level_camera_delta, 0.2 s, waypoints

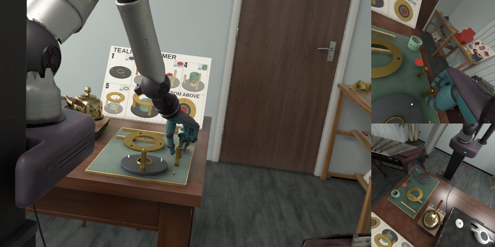R 27 425 1176, 4 100 3, 72 -5 69, 17, tips 15 25 125, 15 69 125, 7 43 74, -10 40 66, -21 39 59. Camera 1271, 3 28 96, 99 -11 0

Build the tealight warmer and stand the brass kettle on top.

R500504500500500500501t500500500i500499501m499500499r500500500l500500500
